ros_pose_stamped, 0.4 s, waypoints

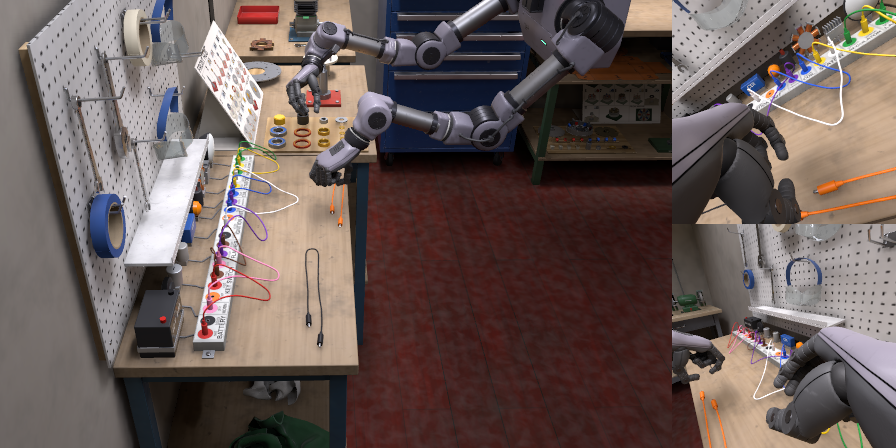R 691 -42 178, -19 68 -71, 87 45 20, 22, tips 15 28 124, 22 66 126, 5 65 125, -11 40 66, -27 38 59. L 668 234 86, -1 1 -100, -100 -8 0, 10, tips 15 -29 108, 22 -64 110, 5 -44 74, -11 -40 66, -27 -38 59. Base. Camera 869 1739 1000, -12 -82 -56, -99 14 0
right_pose: {position: {x: 0.6907, y: -0.0420, z: 0.1778}, orientation: {x: -0.448, y: -0.808, z: -0.274, w: 0.267}}
right_gripper: {position: 0.0221}
right_thumb: {thumb_x: 0.0149, thumb_y: 0.0284, thumb_z: 0.1242}
right_index: {index_x: 0.0221, index_y: 0.0655, index_z: 0.1257}
right_middle: {middle_x: 0.0050, middle_y: 0.0655, middle_z: 0.1255}
right_ring: {ring_x: -0.0113, ring_y: 0.0401, ring_z: 0.0660}
right_little: {little_x: -0.0271, little_y: 0.0377, little_z: 0.0595}
left_pose: {position: {x: 0.6680, y: 0.2339, z: 0.0857}, orientation: {x: -0.734, y: 0.679, z: 0.004, w: 0.001}}
left_gripper: {position: 0.0102}
left_thumb: {thumb_x: 0.0155, thumb_y: -0.0286, thumb_z: 0.1082}
left_index: {index_x: 0.0224, index_y: -0.0641, index_z: 0.1096}
left_middle: {middle_x: 0.0050, middle_y: -0.0436, middle_z: 0.0739}
left_ring: {ring_x: -0.0113, ring_y: -0.0402, ring_z: 0.0659}
left_little: {little_x: -0.0270, little_y: -0.0376, little_z: 0.0595}
base: {forward: 0.0000, left: 0.0000, turn_left: 0.000}

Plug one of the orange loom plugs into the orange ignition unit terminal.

right_pose: {position: {x: 0.6913, y: -0.0410, z: 0.1780}, orientation: {x: -0.448, y: -0.808, z: -0.274, w: 0.267}}
right_gripper: {position: 0.0225}
right_thumb: {thumb_x: 0.0150, thumb_y: 0.0278, thumb_z: 0.1242}
right_index: {index_x: 0.0224, index_y: 0.0655, index_z: 0.1257}
right_middle: {middle_x: 0.0050, middle_y: 0.0655, middle_z: 0.1254}
right_ring: {ring_x: -0.0113, ring_y: 0.0401, ring_z: 0.0661}
left_pose: {position: {x: 0.6686, y: 0.2350, z: 0.0863}, orientation: {x: -0.734, y: 0.679, z: 0.004, w: 0.001}}
left_gripper: {position: 0.0104}
left_thumb: {thumb_x: 0.0154, thumb_y: -0.0287, thumb_z: 0.1082}
left_index: {index_x: 0.0227, index_y: -0.0645, index_z: 0.1096}
left_middle: {middle_x: 0.0050, middle_y: -0.0436, middle_z: 0.0734}
left_ring: {ring_x: -0.0116, ring_y: -0.0403, ring_z: 0.0651}
left_little: {little_x: -0.0273, little_y: -0.0375, little_z: 0.0596}
base: {forward: -0.0060, left: -0.0100, turn_left: -0.002}
